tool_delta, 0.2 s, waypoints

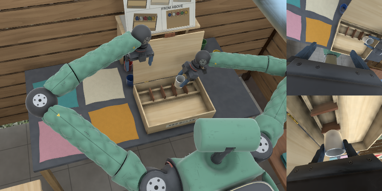R 314 1299 981, -47 87 -15, 29 0 -96, 57. L 50 1045 876, 0 100 0, 94 0 35, 110. Base. Camera 1450, 6 83 55, 100 -7 0

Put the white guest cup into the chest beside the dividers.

R463497525500500500496 L500500500500500500500 B500500500
